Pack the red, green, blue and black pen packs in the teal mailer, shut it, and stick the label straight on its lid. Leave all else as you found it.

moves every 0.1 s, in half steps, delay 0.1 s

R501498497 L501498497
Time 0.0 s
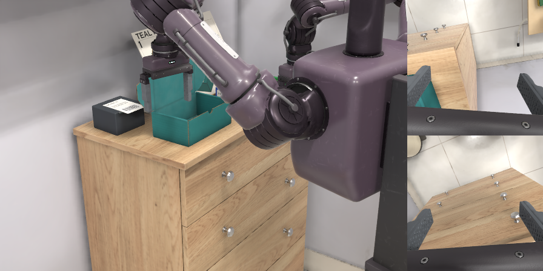C523 R564644633500600500421500439110e637562637 L477625594500600500421500439110e482547518

R501494497 L501494497
R501486497e496486500 L502486499e500488507
R501472497e497472502 L502474499e499474506
R502460499e497462502 L501460497e499462506
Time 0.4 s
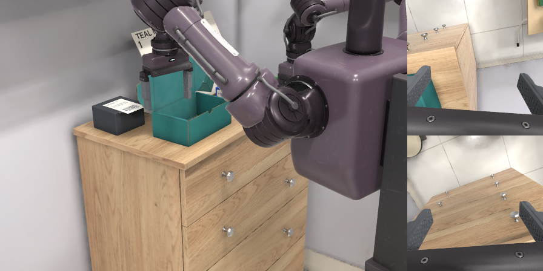C523 R564641633500600500421500439110e637561637 L477623594500600500421500439110e482545518

R503452498e496458500 L502452496e502458506
R501446497e497454499 L502446496e504456507
R501452497e496458500 L501452497e503458505
R501458497e496460500 L501458497e502460506
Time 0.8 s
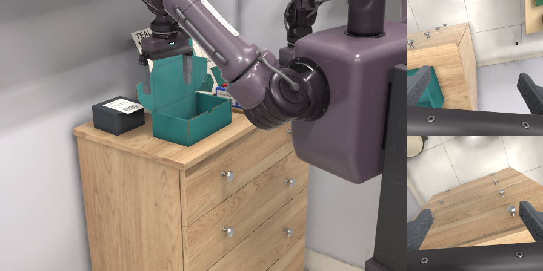C523 R564631633500600500421500439110e637552636 L477612594500600500421500439110e482536518

R502460499e496460500 L502460499e500462507
R502460499e496460500 L502460499e500462507
R501460497e496460500 L501460497e502460506
R501460497e496462500 L502460496e500462504
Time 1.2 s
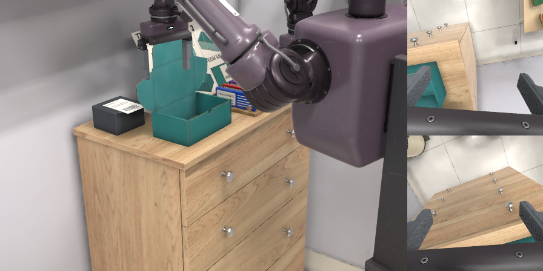C523 R564622633500600500421500439110e637543636 L477603594500600500421500439110e483527518

R502462496e495464503 L502462496e499464506
R501460497e497462502 L501460497e500462507
R502460499e496460500 L501460497e500462507
R502460499e496460500 L501460497e500462507
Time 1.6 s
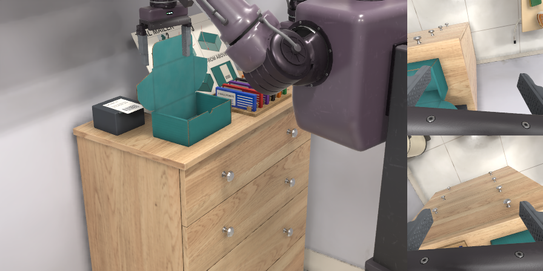C523 R564613633500600500421500439110e637534636 L477594594500600500421500439110e483518518

R501464497e494462502 L502464496e499462506
R501472497e493464504 L502472496e497466507
R502484496e495476503 L501484497e495478508
hold
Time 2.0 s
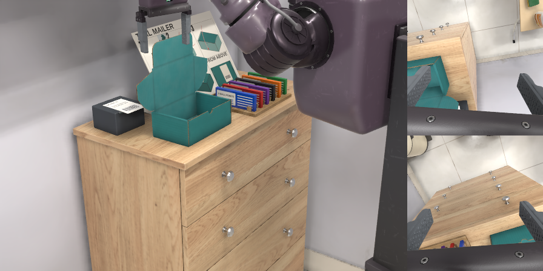C523 R564606633500600500421500439110e637526637 L477587594500600500421500439110e482510518

hold
hold
hold
hold
B502498505
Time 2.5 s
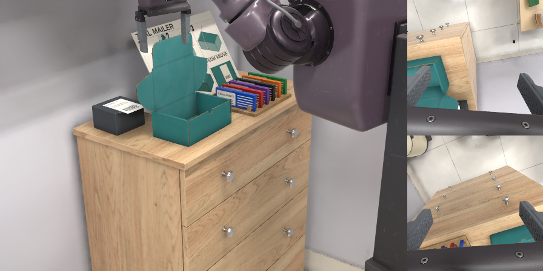C523 R564606633500600500421500439110e637525637 L477587594500600500421500439110e482509518

B508493518
B515487536
B522482550
B525480557
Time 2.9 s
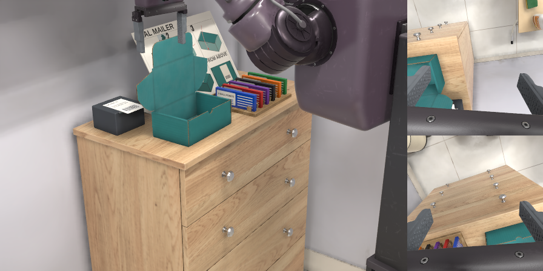C523 R556606636500600500426500433110e626525649 L472587590500600500426500433110e483509516

L500500504 B525480557
B521483548
B514488533
B506495515
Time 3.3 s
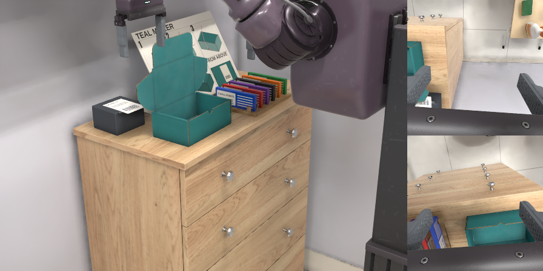C523 R538607645501600499437500422110e608524665 L462588586500600499437500422110e486509512

hold
hold
hold
hold
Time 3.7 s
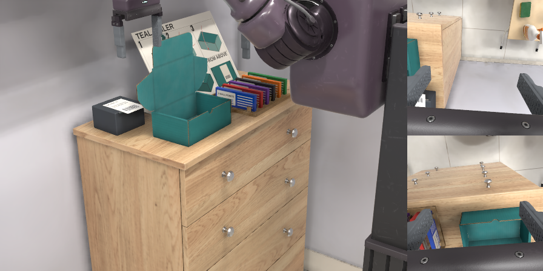C523 R538606643500600500439500421110e607524665 L463587583500600500439500421110e486509511

hold
hold
hold
hold
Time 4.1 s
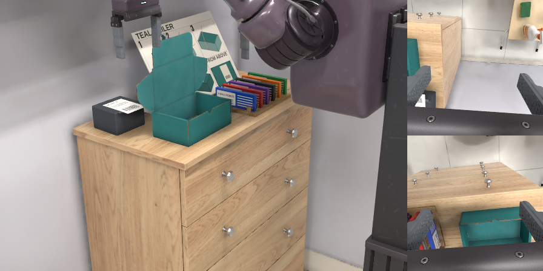C523 R537606644501600500439500421110e607524665 L462588585500600500438500421110e486509512

hold
R497516525501500502460e498496497 L512512511505510504460
R488536563502500503460e497500499 L521526532512522507460
R483548587502498503460 L528536546515532509460
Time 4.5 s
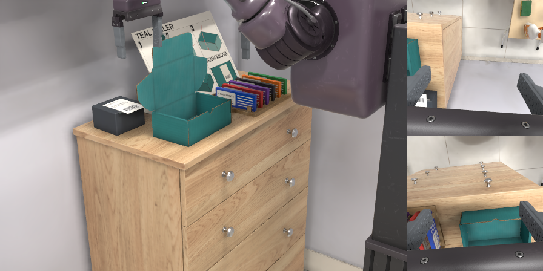C523 R537608645500600500439500421110e607524665 L463588585499600501436500423110e485509512

R483556599503498505500 L535540554518536510500
R485560605505500504460 L541542557521538510460e471536502
R484558604505500504460 L541542557522540512460
R482558600506498506460e480542518 L540542555522540512460
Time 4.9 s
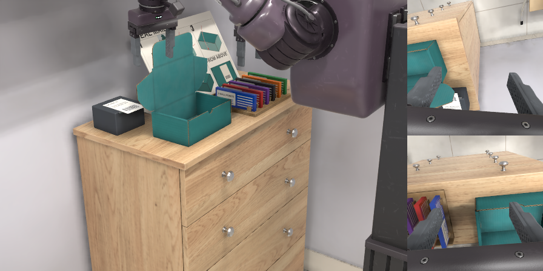C523 R533620667498600502439500421077e606529667 L470597597494599515418504443075e481514511

R482558600504498507469e478558521 L541540552522538512462
R483556602503500505500e475564521 L540540550519538511500
R485554598505500504500e471556514 L537536550518536510500
R486546578505500504500e472548509 L529530541515528509500
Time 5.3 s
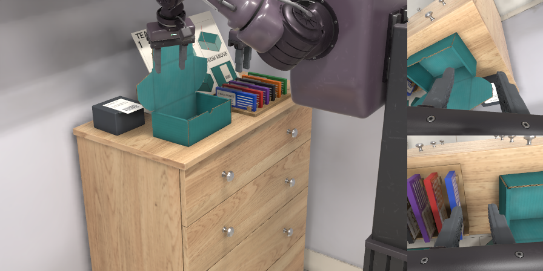C523 R528634693494600504440500420032e601543672 L480608611493594534404502474037e477520516

R488532555503498505500e474536505 L522522526512520507500
R496514527e482518502 L513510508507512503500
L505500497
hold
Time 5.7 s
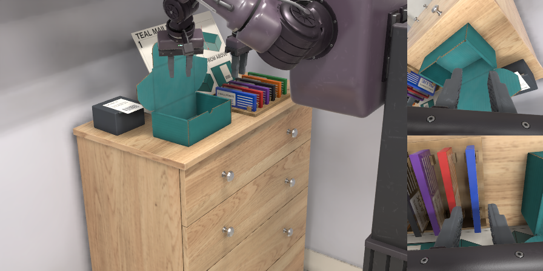C523 R527641704492599506441500420032e599547673 L484612617494591541401500487032e476522518

hold
R499498498
hold
L499500498
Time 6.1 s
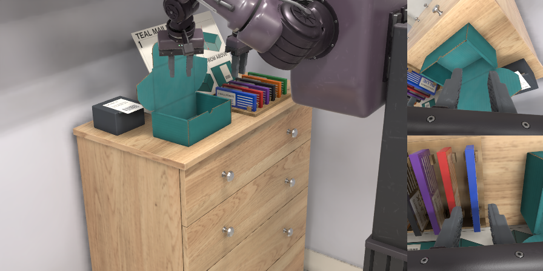C523 R527640703491599506441500420032e599548673 L484612616494591542401500487032e476522517

L500498496
hold
L501498494
hold
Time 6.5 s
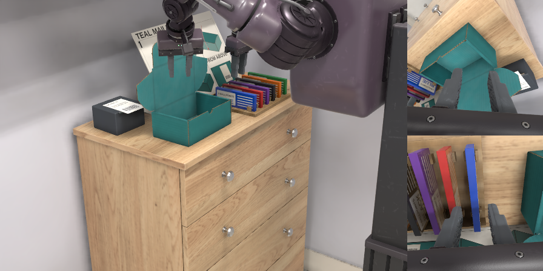C523 R526641704491599506441500420032e599548673 L484612616494591542401500487032e476522517

hold
R499524498
R498550501502502499500
R497560502
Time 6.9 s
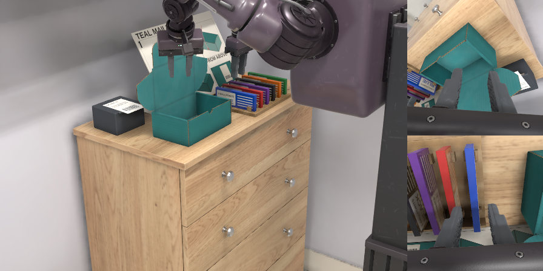C523 R526643704491599506441500420032e598549673 L484612616494591542401500487032e476522517

R495558503
R497548502
R500536500
R501518497500502500500
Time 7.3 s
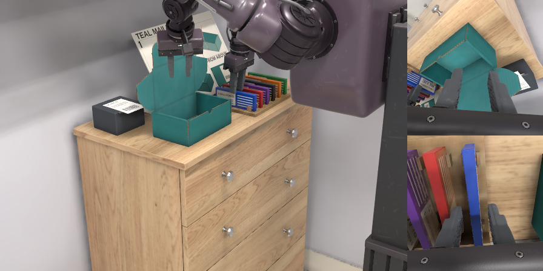C523 R525656705492599507440500420032e594555673 L484612616494591542401500487032e476522517

hold
hold
hold
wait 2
R502496496
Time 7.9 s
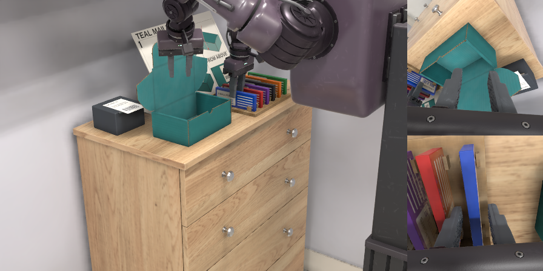C523 R525658705492599506439500421032e593556673 L484612616494591542401500487032e476522517

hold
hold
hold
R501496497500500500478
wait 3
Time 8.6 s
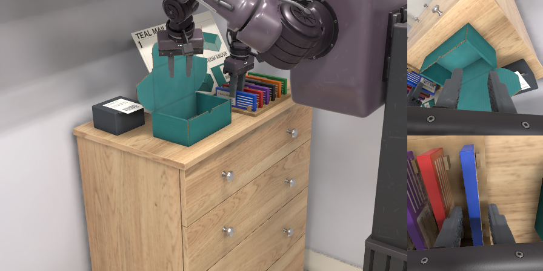C523 R525658705492599506439500421032e593556673 L484612616494591542401500487032e476522517

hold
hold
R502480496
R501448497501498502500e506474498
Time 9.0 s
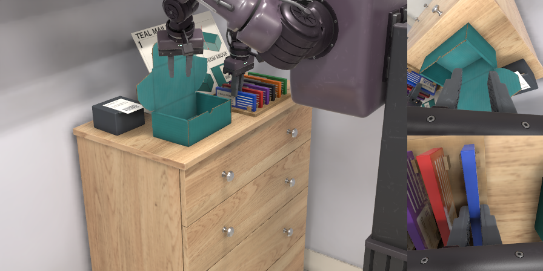C523 R525658705492599506439500421012e593556673 L484612616494591542401500487032e476522517

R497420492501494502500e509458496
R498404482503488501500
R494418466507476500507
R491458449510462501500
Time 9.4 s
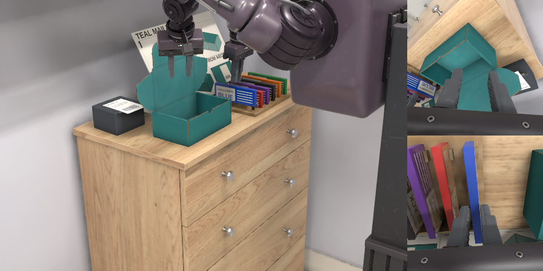C523 R525643704490599507443501418010e598548673 L484612616494591542401500487032e476522517

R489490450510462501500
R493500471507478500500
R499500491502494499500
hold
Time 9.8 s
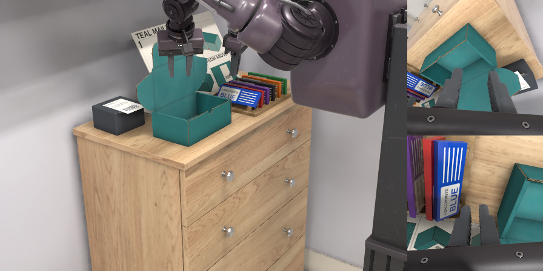C523 R523637695488599512464507407010e600545673 L484612616494591542401500487032e476522517

hold
R502498496503500501540
R508502497514500503540
R512506497527498504540e517508504
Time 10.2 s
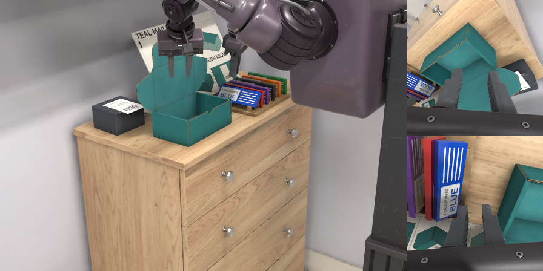C523 R523638695488598513464508407031e602545673 L484612616494591542401500487032e476522517

R517508496539496505529e518518505
R521510499547498506500
R521510499549498506500
R519510497549496506500e498524504
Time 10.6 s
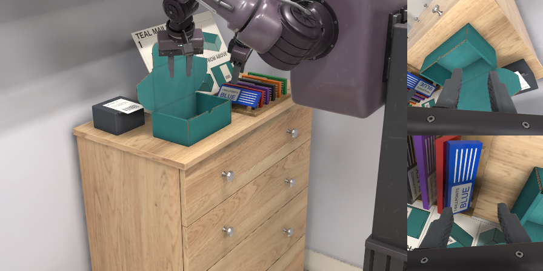C523 R526640695484591538465531412062e606548674 L484612616494591542401500487032e476522517

R518514498550496508500e490542507
R514520503550496508500e476548506
R507534510548496507500e462550503
R500544512545496507500e457558497
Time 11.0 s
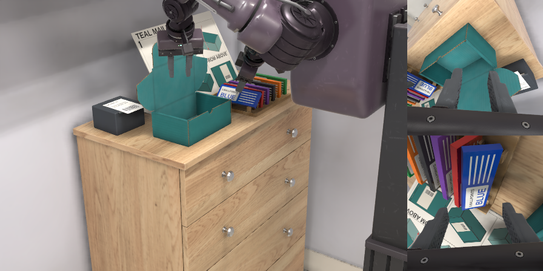C523 R530644696479570568465560428067e604555675 L484612616494591542401500487032e476522517

R499542510539498505500e455556496
R498532508529498505500
R499516503517498504500
R502502499506500501500
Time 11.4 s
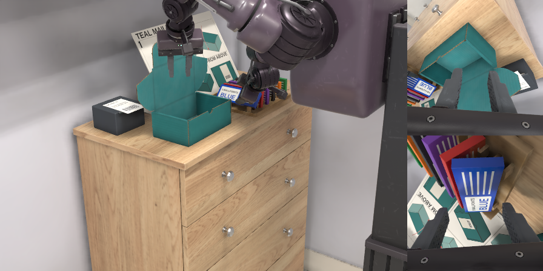C523 R529654699475546585464577448067e595566674 L483612616494591542401500487032e476522517

hold
hold
R494510516493502504500
R487522535488504510500e489472498
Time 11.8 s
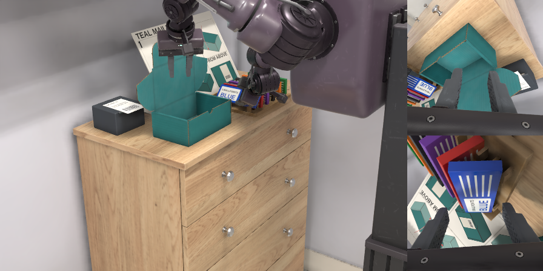C523 R530654699475546585463577448067e594565674 L484612616494591542401500487032e476522517

R486522540491504508500e494486502
R490518533e501504502
R495508518
hold
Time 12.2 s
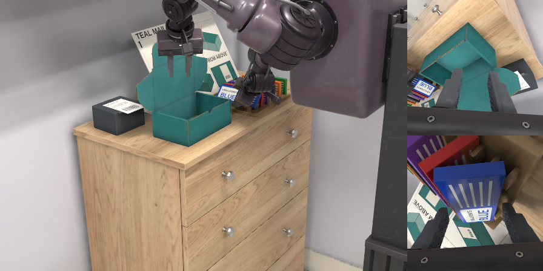C523 R527659707475549583458572445067e594564674 L483612616494591542401500487032e476522517

hold
R502498496
R501498497500500500484
hold
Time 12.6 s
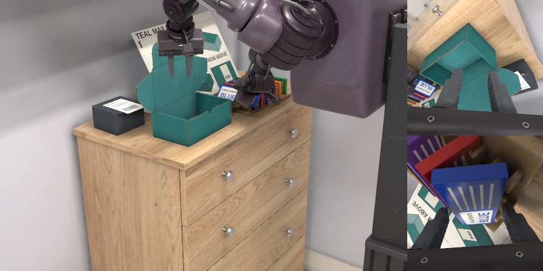C523 R527659708474549583458572445067e594564674 L484612616494591542401500487032e476522517

hold
hold
R502498496
hold
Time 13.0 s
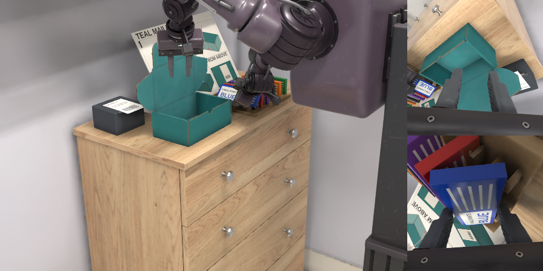C523 R527659708474549583458572445055e594564674 L484612616494591542401500487032e476522517

R501494497
R501474494500500500496e521502503
R503450491498500501500e545498507
R510436482490496507500e571484506
